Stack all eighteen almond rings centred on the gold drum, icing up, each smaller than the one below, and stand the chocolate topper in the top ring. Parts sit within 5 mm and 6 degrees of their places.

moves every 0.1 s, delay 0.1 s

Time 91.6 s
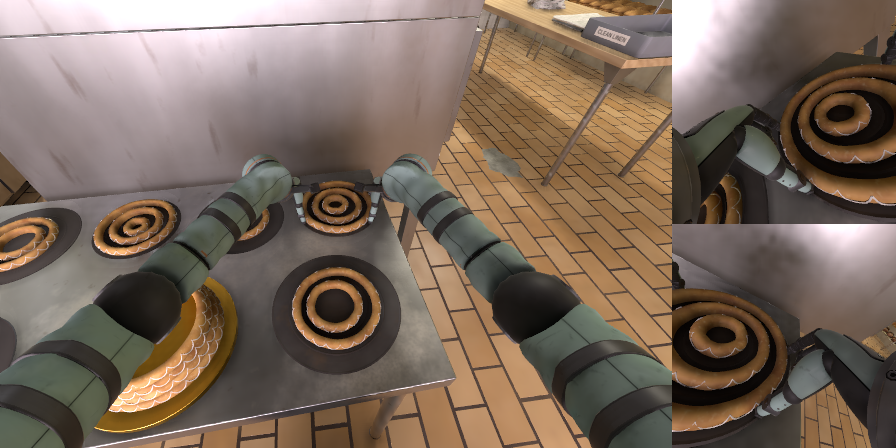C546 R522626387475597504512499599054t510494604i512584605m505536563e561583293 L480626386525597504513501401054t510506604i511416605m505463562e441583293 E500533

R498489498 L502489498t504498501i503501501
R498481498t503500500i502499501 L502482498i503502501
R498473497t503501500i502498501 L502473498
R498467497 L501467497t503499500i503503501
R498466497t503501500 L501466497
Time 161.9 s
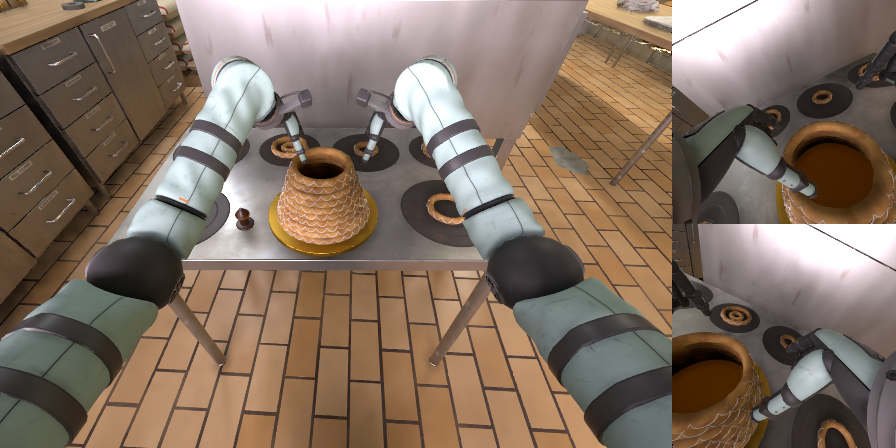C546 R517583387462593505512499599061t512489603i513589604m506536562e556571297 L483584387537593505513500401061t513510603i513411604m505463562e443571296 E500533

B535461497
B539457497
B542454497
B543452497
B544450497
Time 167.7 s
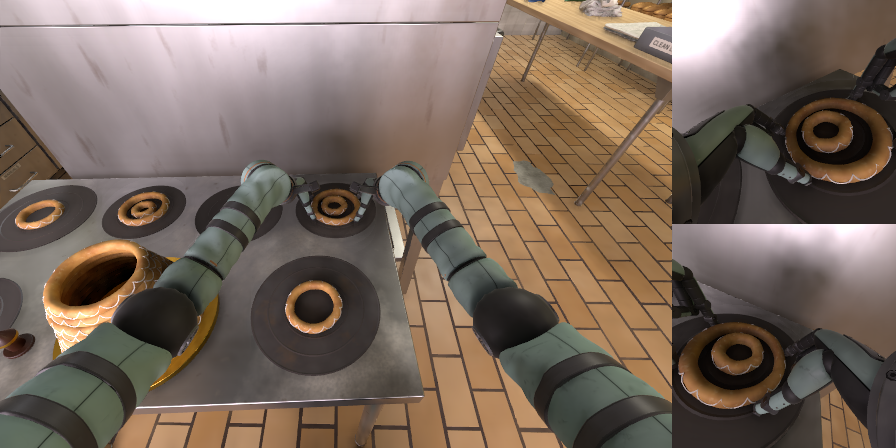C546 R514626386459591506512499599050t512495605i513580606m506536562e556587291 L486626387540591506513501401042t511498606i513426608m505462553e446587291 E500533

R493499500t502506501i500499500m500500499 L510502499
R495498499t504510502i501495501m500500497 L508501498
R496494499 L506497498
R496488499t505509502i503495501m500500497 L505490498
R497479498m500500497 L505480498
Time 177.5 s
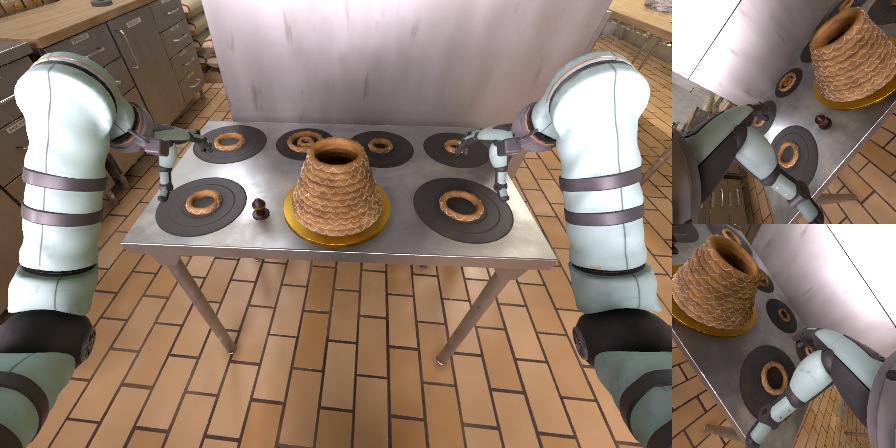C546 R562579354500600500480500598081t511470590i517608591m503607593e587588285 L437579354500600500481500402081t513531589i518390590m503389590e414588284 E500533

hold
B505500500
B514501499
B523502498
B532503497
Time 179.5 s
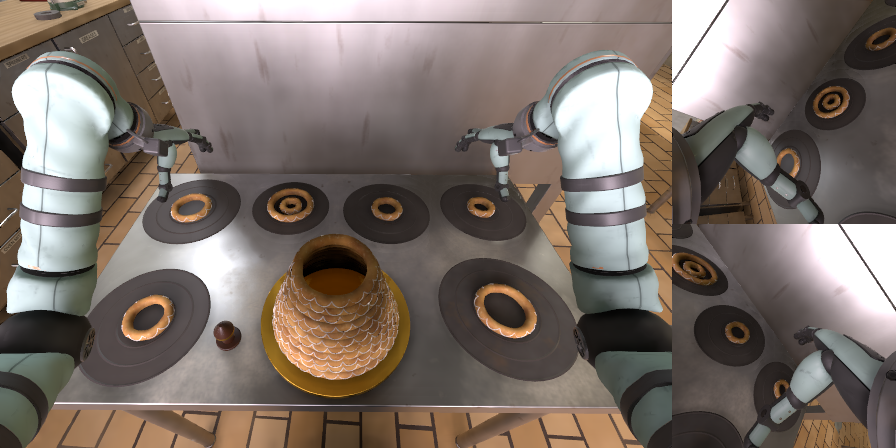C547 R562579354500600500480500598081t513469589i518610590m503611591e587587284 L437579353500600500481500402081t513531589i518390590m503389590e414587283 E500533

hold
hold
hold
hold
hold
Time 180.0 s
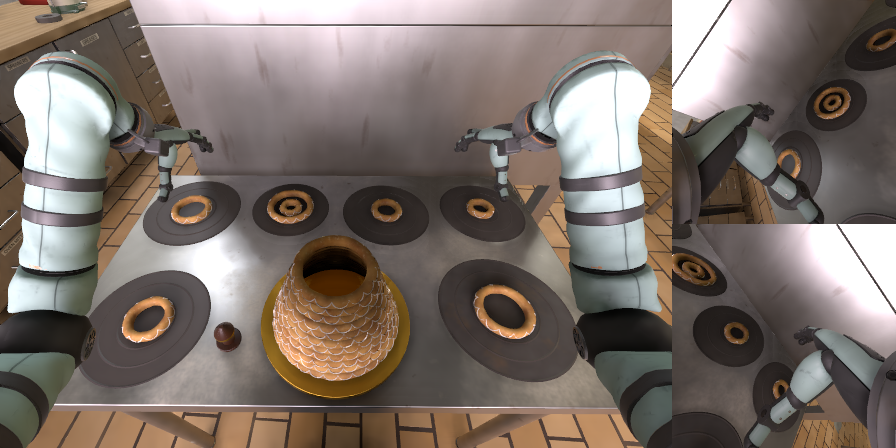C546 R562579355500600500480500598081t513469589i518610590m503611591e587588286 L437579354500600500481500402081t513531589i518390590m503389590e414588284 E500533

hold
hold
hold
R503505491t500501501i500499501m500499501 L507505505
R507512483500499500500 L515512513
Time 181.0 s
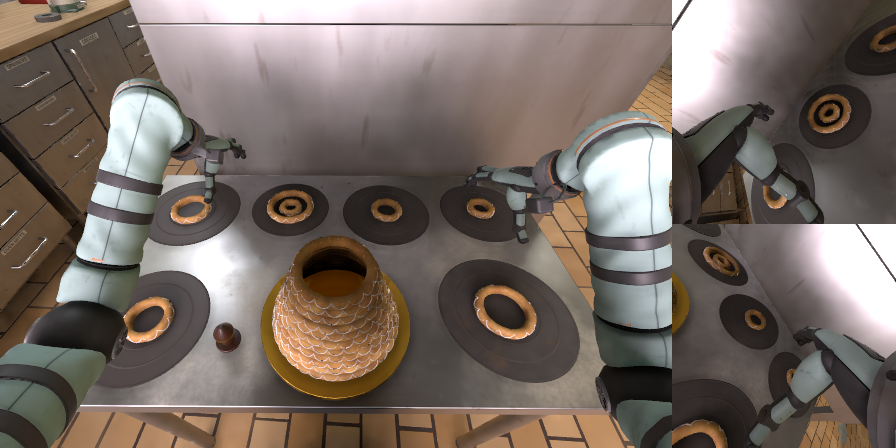C546 R568591340500600501468499595081t513470590i518609591m503610592e594600271 L450591366500600500481500402081t513531589i518390590m503389590e424589287 E500533

R515530462500485500500e505526460 L532529529
R515532464500485500500e500524460 L531531528
R514535467500487500500e494523460 L529533526502499499500
R510538475500491500500e485522466 L522537520
R506539483500494500500e478520474 L514540513
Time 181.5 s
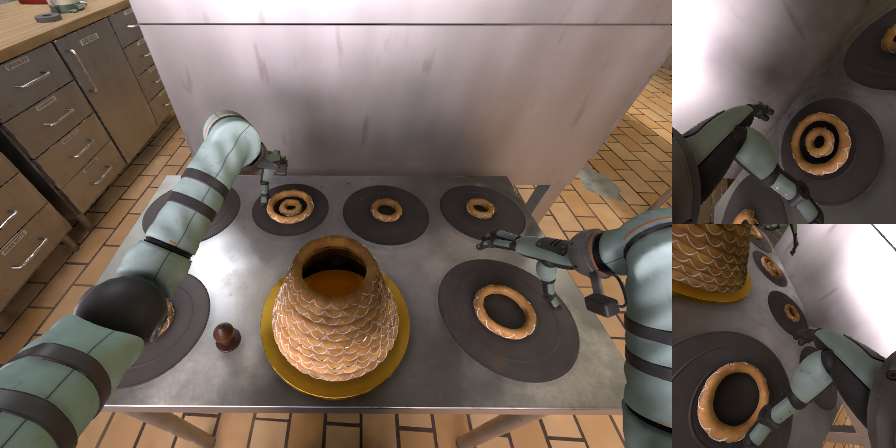C546 R577609320499600503444497583081t513470590i518609591m503610592e595615248 L467609383500600501484501401081t513531589i518390590m503389590e437583292 E500533

R502531491e479514484 L506534506501499500500
R499521497499499500500e484508493 L501523501
R499510499 L499511498
L499502498
R500499499
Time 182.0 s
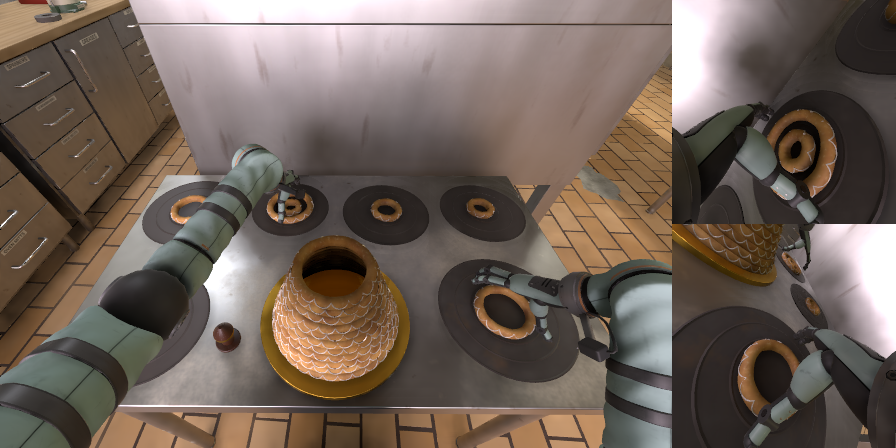C546 R579625316498600502439497579081t513470590i518609591m503610592e586622238 L471625387500600501484501401081t513531589i518390590m503389590e443582293 E500533

L500498498
L500499498t500498503i500503503m500503503
L500504499t500492507i500509507m500508507
L500507499t500489509i500513509m500512509
L499505499t500490507i500512508m500512508
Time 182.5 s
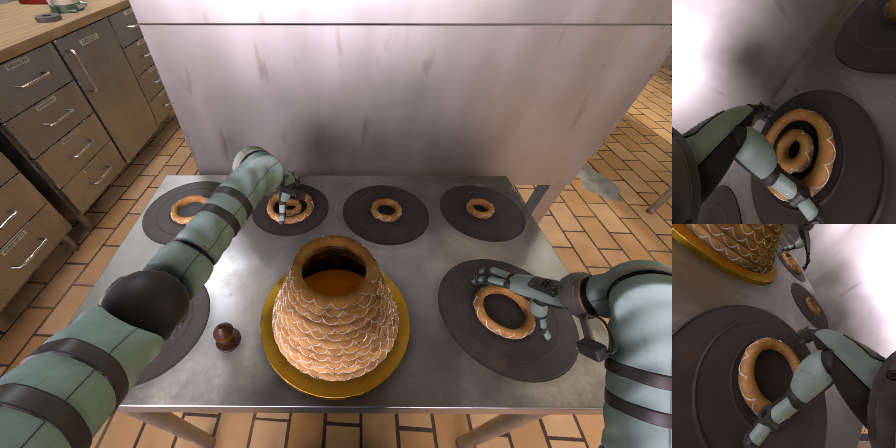C546 R579625316498600502439497580081t513470590i518609591m503610592e586622238 L472626387500600502485502401081t513529592i518393593m503392593e444582293 E500533

L499501499500501500500i500501501m500505504
Lt500499501i500503502m500501500
Lt499502498i500505502
R499498500 Lt499498500i500509504m501505501
Lt499495502m501505502
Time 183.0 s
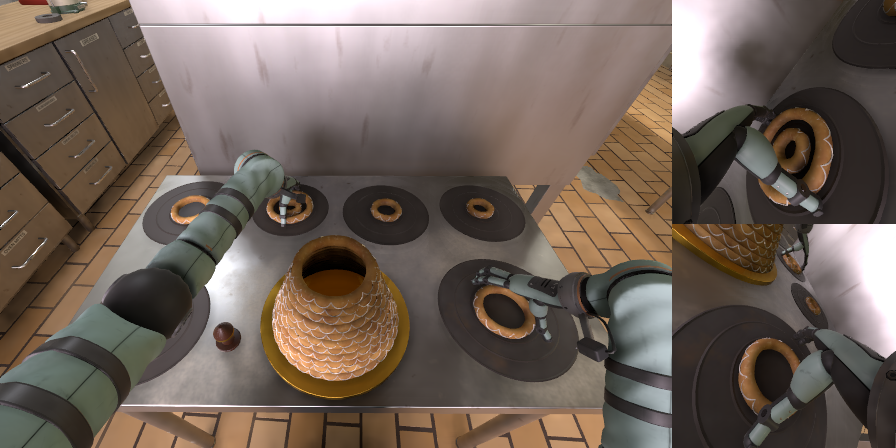C546 R579625316498600502439497580081t513470590i518609591m503610592e586622239 L472628387500600502484502401081t513524596i518399597m503400599e444581294 E500533

L499499497t500494503
Lt500494503i499507503m500504502
Lt500494503i499508504m500505502
L499498497t500493503i499509504m500506502
L499491497t500492504i499510505m500507503
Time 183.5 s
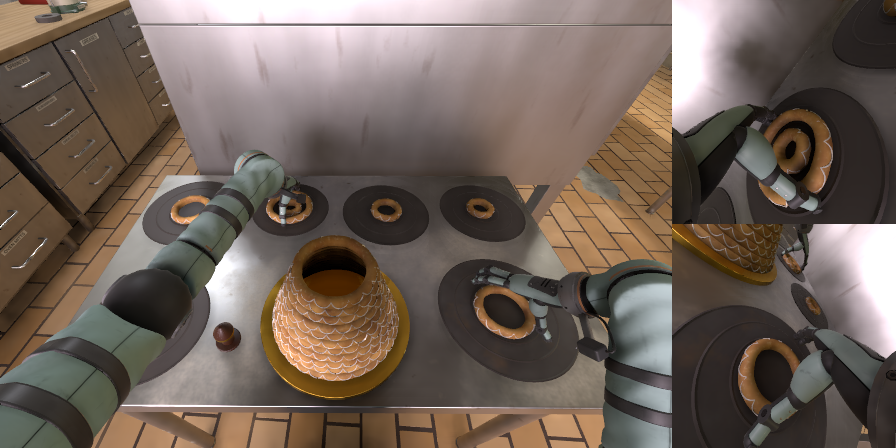C546 R579625316498600502439497580081t513470590i518609591m503610592e586622239 L472627387500600502484502401081t513521597i518401598m503401600e444582293 E500533

L499481497t500491504i499511505
L500467495500503499500
L502458490500506500500t500489504i500511504m501506501
L506456482500510500500t500488505i500512504
L509457474500514500500t499487505m501507501
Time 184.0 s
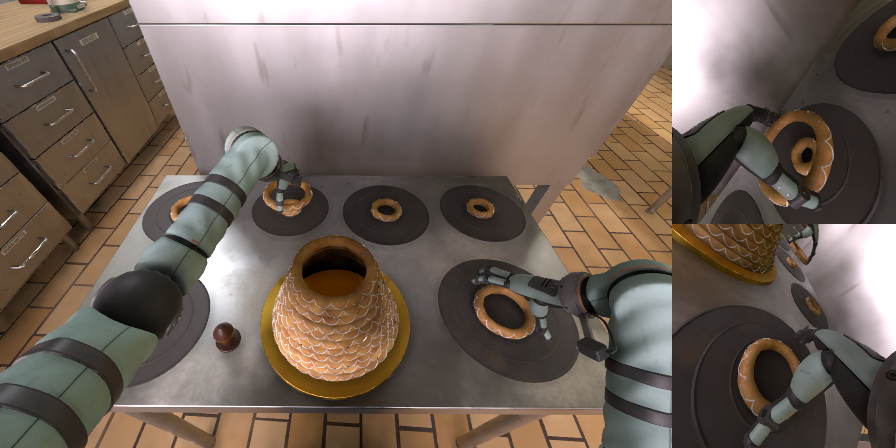C546 R579625316498600502439497579081t513470590i518609591m503610592e586622239 L473613384500600502477502403081t514520598i518402600m503403602e441582293 E500533

L511460468500516500500t499486505i499513504
L512462465499517500500t499485505
L512464465499518500500t500483506i499514505m500507502
L513465466499518499500t500483506m500508502
L513468464499518499500t500481506i499515505
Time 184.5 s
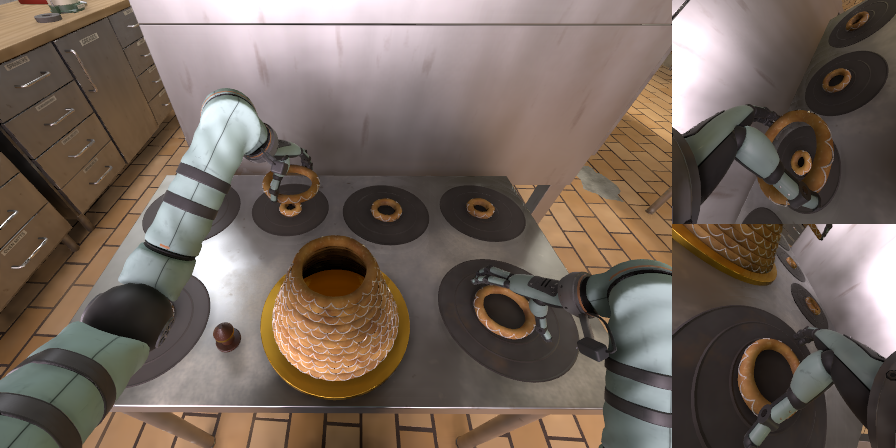C546 R579625316498600502439497580081t513470590i518609591m503610592e586622239 L479592367501600502448502414081t513520598i518403600m503404602e437586291 E500533

L513471463499518500500e496497501
L514476461499518500500t500483505i499514504m500507501
L515482458499518500500t500484505i499512504m500506501
L517488455499518500500t500486505
L518493453499518500500
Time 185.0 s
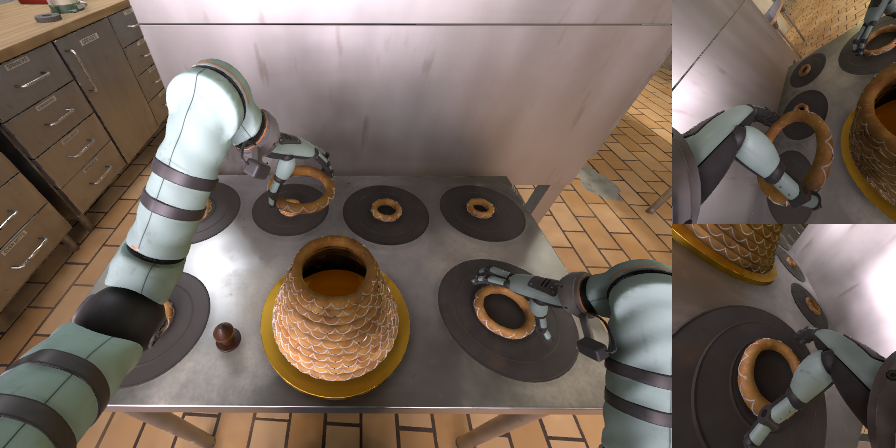C546 R579625316498600502439497580081t513470590i518609591m503610592e586622239 L487580346501600502423502437081t513520598i518403600m503404602e435586291 E500533

L518497451499517500500t500486505e496507496
L518499451499516499500e498507495
L517500453498515499500e499505496
L516500457498512500500e500504497
L512503468499507500500e501506497
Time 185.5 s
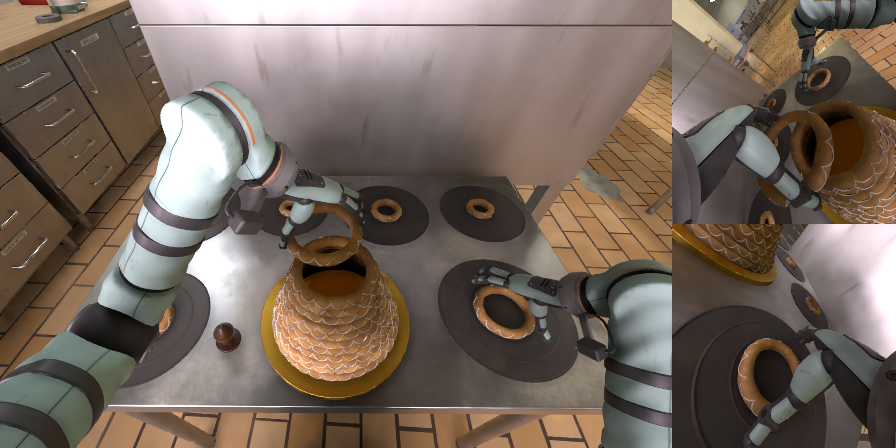C546 R579625316498600502439497580081t513470590i518609591m503610592e586622239 L497580320502600502407502462081t514520598i518403600m503404602e432590289 E500533

L507506480
L503504490
hold
hold
hold
L501503500
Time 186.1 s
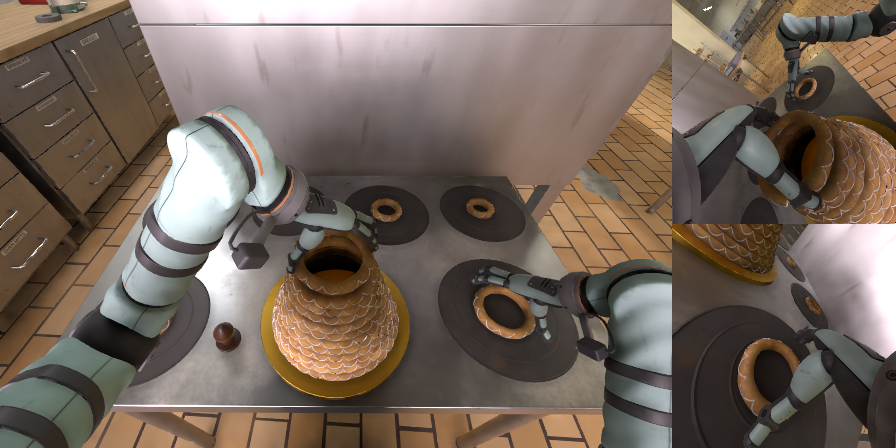C546 R579625316498600502439497580081t513470590i518609591m503610592e586622239 L500582313502600501406502466081t514520598i518403600m503404602e432592287 E500533

L502507501
L501507500
L499506499
L499504499
L499503499
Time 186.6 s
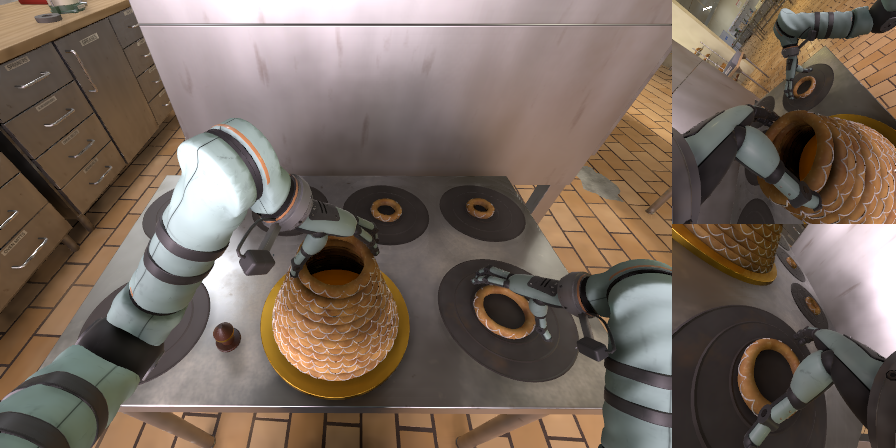C546 R579625316498600502439497580081t513470590i518609591m503610592e586622239 L501585313502600501406502466081t514520598i518403600m503404602e433595285 E500533

hold
Lt499485505i499511504m501506501
L500499499
hold
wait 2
R500503500t500505505i500494505m500494505 Lt500492503i499506502m500503501
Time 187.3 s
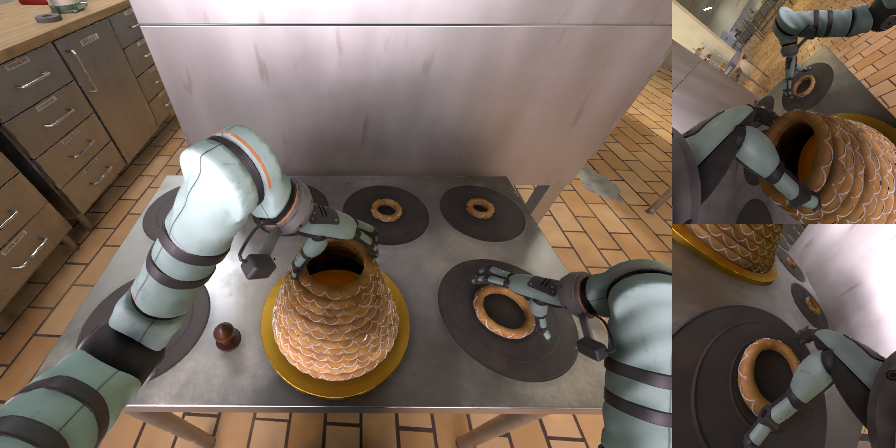C546 R579625316498600502439497580081t513470590i518609591m503610592e586622239 L501586314502600501406502466081t513520598i518403600m503404601e434596285 E500533

R500507501t500510508i500488509m500489509 L499498499t501500500i500501500m500501500
R499504501500501500500t500511508i500487509m500488509 Lt500501499i500499499m500499499
Ri500486509m500487508 L499497499t498502499i500499499m500499499
Rt500505503i500494504m500494504 L499494498t501503498i500499499m500498498
Rt500504502i500496502m500494503 L499491498t499503498i500498499m500498498e502496503
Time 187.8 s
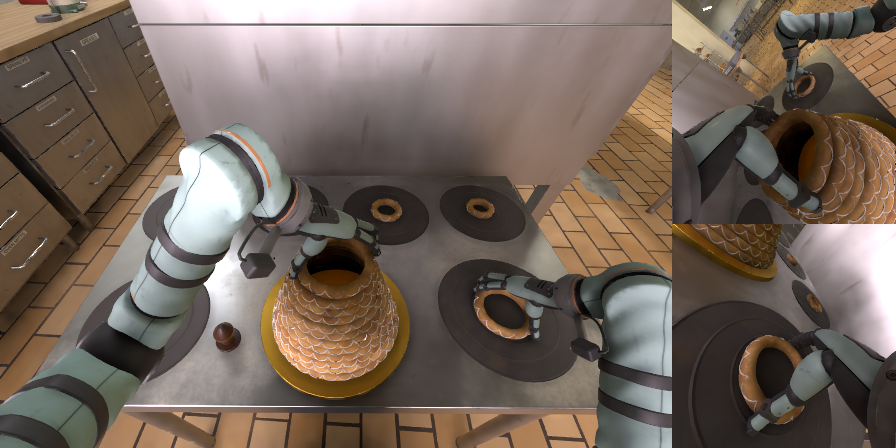C546 R579627317498600502440497580081t513481599i517596601m503596602e585622238 L501586314502600501406502466081t513522597i518400598m503401600e433595285 E500533

Rt499500500i500493502m500497500 L499484499t500508493i500492494m500491493e501490507
Rt500497497 L496478502500499500500t499506495i500492494e497483511
Rt500499498m500500499 L482482513500497500500e488486508
R500500499500500499500i500498501m500499500 L468489524500493500500t500501499e481492502
Rt500501500i500499500 L460494529500488500500e479497497
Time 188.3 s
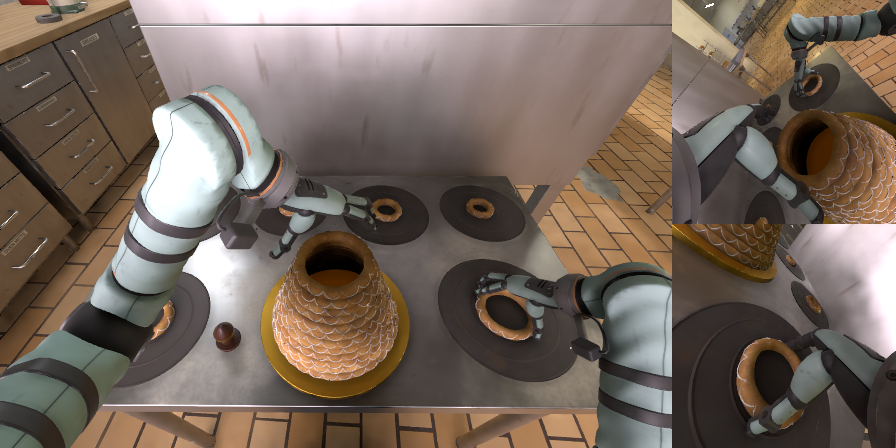C546 R579627317498600503440497580081t513479597i517591603m503593603e584622239 L495578318502600501407502462081t513529591i518392592m503392593e431589289 E500533

R500498499 L458498530500484500500e480500495
R500491498t500506503i500495502m500497502 L459500530500482500500e483502494
R500481499 L461501529501482500500e486502495
R497469499500499500500t500507503m500496501 L463503527501482500500e490503494
R492460499500497500500t500503502i500496501m500497501 L464505526501481501500e493505494
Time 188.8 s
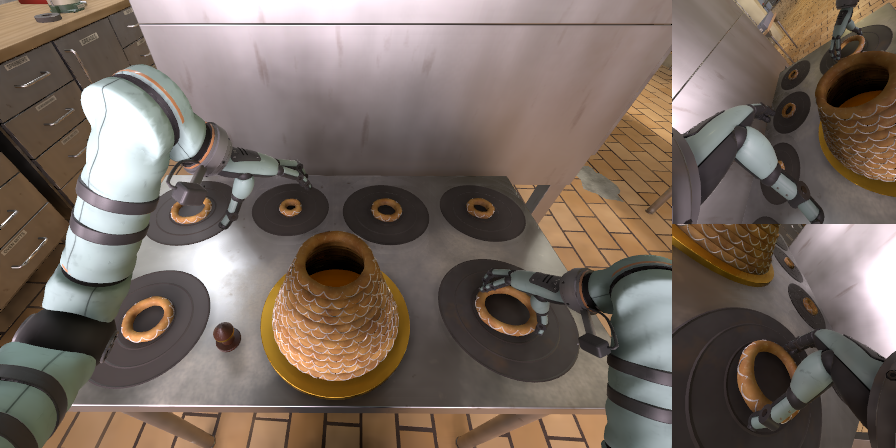C546 R579621316499600502440497580081t513484599i517587605m503590605e587621240 L473578334502600501423502436081t513530591i518391591m503392593e420588286 E500533

R483456498500494500500t500504502i500496501m500497501 L466508525501481501500e496506495
R475457498500492500500t500497499i500504498m500502500 L467511524501481500500e498508495
R474464498500493501500t500502502 L472511521501484500500e500507495
R484481499500496501500t500503502 L485506510500491501500e502504497
Rt500503502 L497501501e502501500
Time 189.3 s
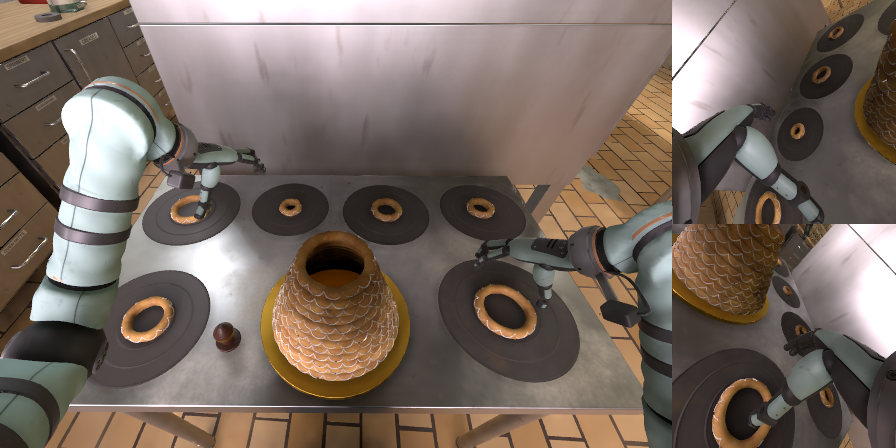C546 R568601316499600503432497573081t513486601i517589604m503590605e601610251 L456583347502600502448503415081t513530591i518391591m503392593e417591283 E500533

Rm500501500 L501499499
hold
R500498499
hold
R500499499t500497498i500504498m500503498 L498499500t500497502i500504503m500503502
R506505499t500492495i500509495m500509495 L492503505t500498501i500503502m500501500
